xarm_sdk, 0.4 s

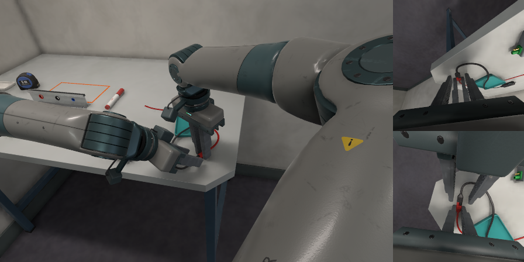R 684 -253 15, 9 -6 -99, 59 81 0, 16. L 648 -225 26, 56 -41 -72, 59 81 0, 40. Camera 230 -329 461, 76 15 -63, 16 -99 -5
right.set_servo_cartesian([683.6, -252.8, 15.0, 179.9, 6.1, 144.1])
right.set_gripper_position(107)
left.set_servo_cartesian([648.2, -225.4, 25.8, 179.9, 43.9, 143.8])
left.set_gripper_position(267)

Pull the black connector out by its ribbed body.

right.set_servo_cartesian([684.3, -252.5, 19.6, 179.9, 6.2, 144.1])
right.set_gripper_position(2)
left.set_servo_cartesian([654.0, -230.0, 18.9, 179.9, 43.9, 143.7])
